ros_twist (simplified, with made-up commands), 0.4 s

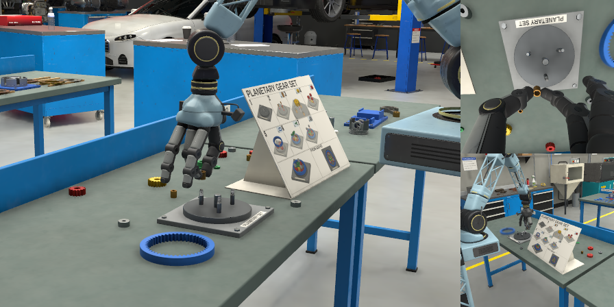R 564 318 963, 1 1 -100, -2 100 1, 11, tips 0 -18 175, 30 95 176, 0 15 177, -30 95 176. Camera -345 1546 1351, 55 -81 -22, -82 -57 3

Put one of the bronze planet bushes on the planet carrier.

twist: {linear: {x: -0.036, y: 0.043, z: -0.016}, angular: {x: 0.01, y: 0.00, z: 0.00}}
gripper: {position: 0.000}
thumb: {thumb_x: 0.000, thumb_y: 0.000, thumb_z: 0.000}
index: {index_x: 0.000, index_y: 0.000, index_z: 0.000}
middle: {middle_x: 0.000, middle_y: 0.000, middle_z: 0.000}
ring: {ring_x: 0.000, ring_y: 0.000, ring_z: 0.000}
